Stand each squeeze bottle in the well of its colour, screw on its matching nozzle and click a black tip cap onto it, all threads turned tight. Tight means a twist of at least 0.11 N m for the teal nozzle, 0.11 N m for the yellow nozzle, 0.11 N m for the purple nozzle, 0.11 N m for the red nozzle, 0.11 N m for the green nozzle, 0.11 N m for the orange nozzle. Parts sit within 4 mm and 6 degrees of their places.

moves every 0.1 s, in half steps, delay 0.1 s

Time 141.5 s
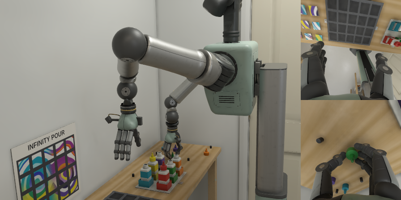C512 R528679716500600500412500453027t500479644i523517646m500524647r477517646e581557735 L479614565500600500538500592126t500576645i523426647m500426647r477426647e488512498

R490440418500416500500
R490444418502406499500
R490450421500400500500
R492458427500402500500e450476485
R492458427500400500500e446472483
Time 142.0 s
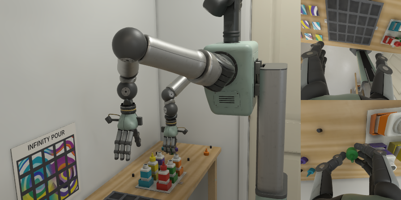C512 R526665695500600500476500403027t500479644i523517646m500524647r477517646e571550733 L479615565500600500538500592126t500576645i523426647m500426647r477426647e488512498

R492460430500400500500e445476479
R492464427499400498500e442478476
R493466424499402498500e438478472
R490468418500402500500e432480464
R488468413500402500500e424478455
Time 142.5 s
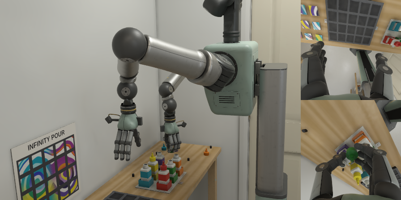C512 R523655676500600500563500423027t500479644i523517646m500524647r477517646e555543726 L479615565500600500538500592126t500576645i523426647m500426647r477426647e488512498

R489474409500408500500
R489486409497420500500
R492500427497444500500
R496508450500468500500
R500508476500488500500
